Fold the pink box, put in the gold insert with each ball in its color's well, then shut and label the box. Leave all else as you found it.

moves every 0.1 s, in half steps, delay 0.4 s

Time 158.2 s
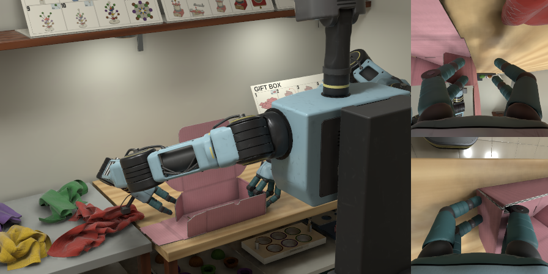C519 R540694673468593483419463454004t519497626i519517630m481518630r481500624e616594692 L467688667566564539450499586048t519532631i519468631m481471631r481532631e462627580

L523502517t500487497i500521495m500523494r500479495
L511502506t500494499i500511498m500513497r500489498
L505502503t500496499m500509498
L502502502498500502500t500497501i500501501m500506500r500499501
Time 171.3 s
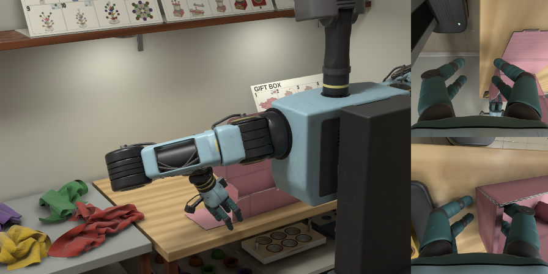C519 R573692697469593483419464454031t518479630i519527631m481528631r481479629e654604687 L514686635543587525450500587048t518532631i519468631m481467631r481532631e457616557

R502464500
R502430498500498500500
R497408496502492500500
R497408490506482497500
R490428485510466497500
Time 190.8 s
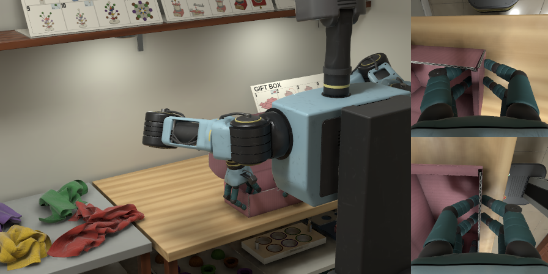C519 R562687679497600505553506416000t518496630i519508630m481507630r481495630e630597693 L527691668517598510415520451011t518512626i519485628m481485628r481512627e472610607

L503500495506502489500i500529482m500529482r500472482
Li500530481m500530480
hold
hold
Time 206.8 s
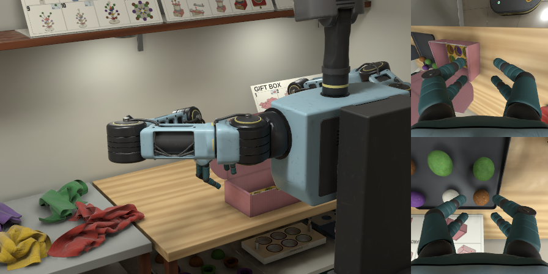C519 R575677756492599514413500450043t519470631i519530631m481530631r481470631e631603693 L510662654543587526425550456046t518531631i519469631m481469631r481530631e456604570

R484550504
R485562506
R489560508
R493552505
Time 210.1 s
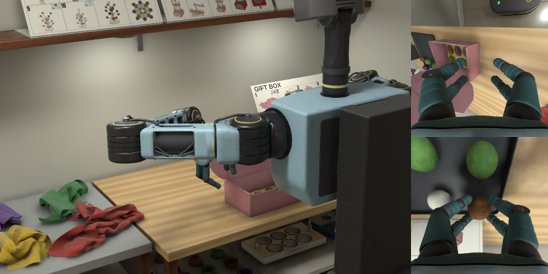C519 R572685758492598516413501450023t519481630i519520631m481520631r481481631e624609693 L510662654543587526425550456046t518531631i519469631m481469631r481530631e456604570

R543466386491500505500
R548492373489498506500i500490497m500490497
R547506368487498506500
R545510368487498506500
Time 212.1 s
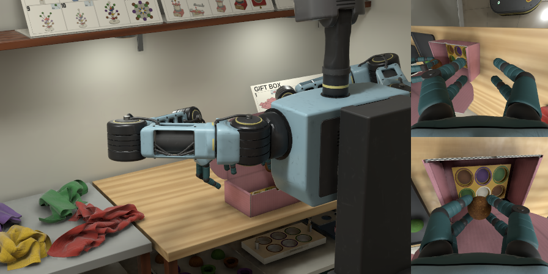C519 R548670694479598495416479451022t519481630i519519631m481519631r481481631e636596692 L510662653543587526425550456046t518531631i519469631m481469631r481530631e456603570

Rt499505499i501491497m501491497r501509497
Rt499504499i501493498m501493498r501507498
Ri501493498m501493498r501507498
Ri501493498m501493498r501507498
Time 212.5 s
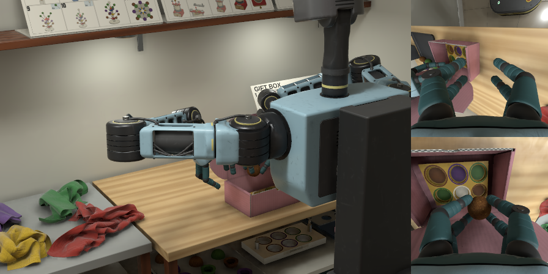C519 R536670689477597493416477451022t519481630i519519631m481519631r481481631e623597693 L510662653543587526425550456046t518531631i519469631m481469631r481530631e456603570

Ri501493498m501493498r501507498
R502500500
hold
hold
hold
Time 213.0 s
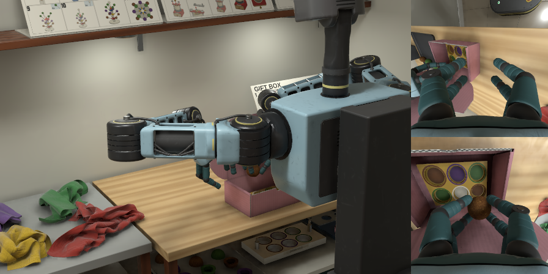C519 R536670689476597493416476451022t519481631i519519631m481519631r481481631e623597693 L510662653543587526425550456046t518531631i519469631m481469631r481530631e456603570

R494528499498496502500e486510500
R486558500498492502500
R479586497498492502500
R479594495t500505499i501492498m501492497r501508497
R481584493t500506499i501491497m501490497r501510497
R485566492t500505499i500492498m500492498r500508498
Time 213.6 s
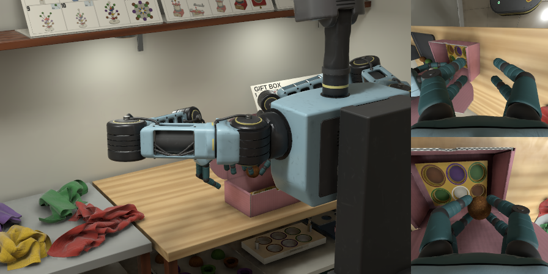C519 R535673689476597492417476450022t519481631i519519631m481519631r481481631e623598693 L510661653543587526425550456046t518531631i519469631m481469631r481530631e456603570

R493540493t500502499i500497499m500497499r500502499
Rt500499500i500501500m500501500r500499500
Rt500497500i500503500m500503500r500497500
Rt500495500i500505500m500505500r500495500
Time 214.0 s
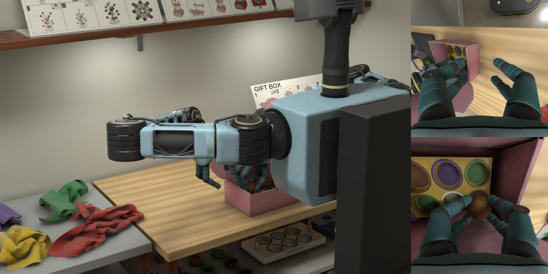C519 R531687688476597491418475448022t519481631i519519631m481519631r481481631e617604692 L510662654543587526425550456046t518531631i519469631m481469631r481530631e456603570

hold
Rt500496500
Rt500496500
hold
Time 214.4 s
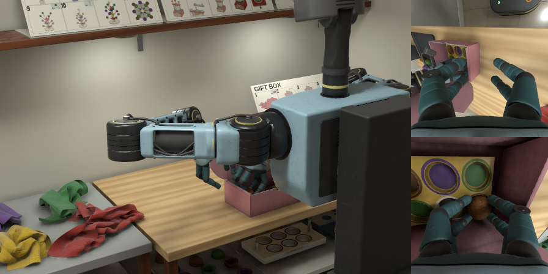C519 R531690688476597491418475448026t519479631i519522631m481521631r481478631e615607692 L510661653543587526425550456046t518531631i519469631m481469631r481530631e456603570

hold
Rt499497501
hold
hold
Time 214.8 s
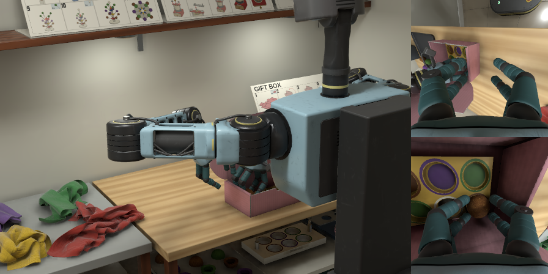C519 R530690688476597491418475448033t519476630i519525631m481525631r481475631e615607692 L510662653543587526425550456046t518531631i519469631m481469631r481530631e456603570

R509470503
R517440506
R524412509t500499500m500501500
R528402508t501501500i500501500
R528400508
R532404509t500497500i500505500m500505500r500495500
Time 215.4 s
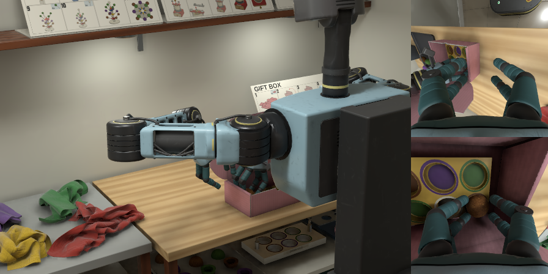C519 R531688688476597491418475448035t518473631i519525631m481525631r481475631e615607692 L510662653543587526425550456046t518531631i519469631m481469631r481530631e456603570

R562432523501500496500
R599464538501500494500t500497500e582476494
R627488552503500491500e599488489
R642500557502500490500
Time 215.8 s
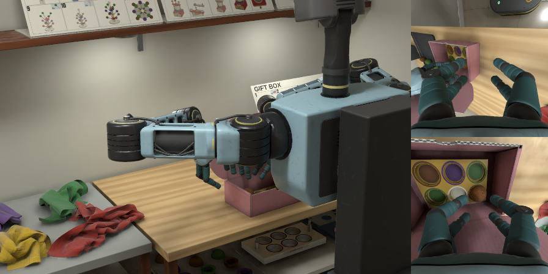C519 R535673690475597492418475448036t519474631i519526631m481526631r481474631e622600693 L510661653543587526425550456046t518531631i519469631m481469631r481530631e456603570

R644502557502500490500
R644504559502500488500
R641506562502500488500
R634508569504500485500
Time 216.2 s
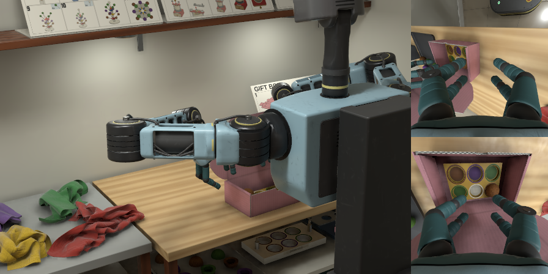C519 R550667696478597493418477448043t519470631i519530631m481530631r481470631e634595692 L510662653543587526426550456046t518531631i519469631m481469631r481530631e456603570

R612516586504500485500
R583522605506500483500e502504500
R541530621506500483500e455500521
R507534628507500481500e416502535
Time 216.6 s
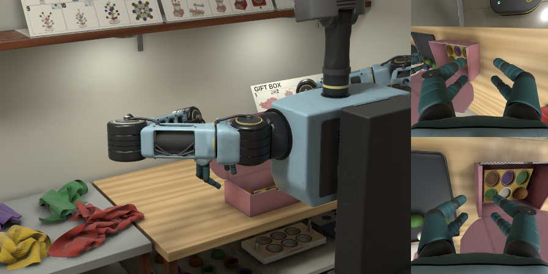C519 R570667705482598494417482448043t519470631i519530631m481530631r481470631e652597687 L510661653543587526425550456046t518531631i519469631m481469631r481530631e456603570

R484538632507500483500e387510541
R472536624507502483500
R477524588
R487512547
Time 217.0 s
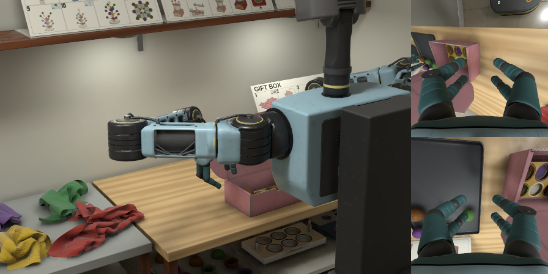C519 R585671723491600496416490447043t519470631i519530631m481530631r481470631e656598686 L510661653543587526425550456046t518531631i519469631m481469631r481530631e456603570

R496504515506500497500
hold
hold
hold
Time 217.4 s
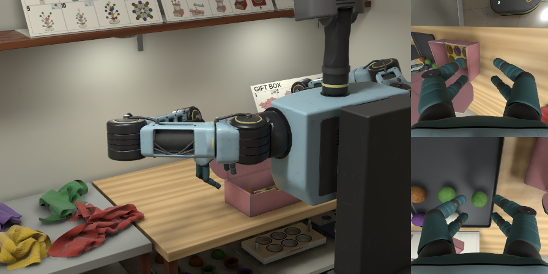C519 R581677742499600498415498447043t519470631i519530631m481530631r481470631e638600692 L510662654543587526425550456046t518531631i519469631m481469631r481530631e456603570

R496526501
R494550501
R494564501
R496560501
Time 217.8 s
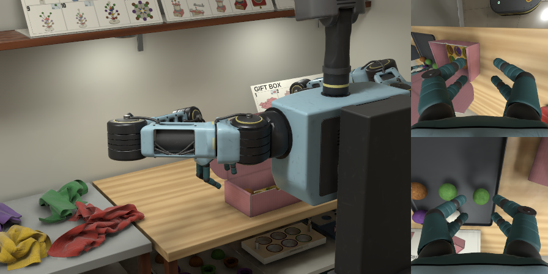C519 R581677743500600500415500447043t519470631i519530631m481530631r481470631e636601692 L510661653543587526425550456046t518531631i519469631m481469631r481530631e456603570

R498552498
R499546496
R499532496
hold
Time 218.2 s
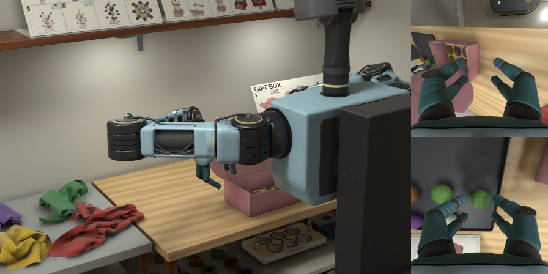C519 R580683743500600500415500447043t519470631i519530631m481530631r481470631e633604693 L510662653543587526425550456046t518531631i519469631m481469631r481530631e456603570

hold
Rt500506500i500494500m500494500r500506500
Rt500512500i500488500m500488500r500512500
Rt500512500i500488500m500488500r500512500
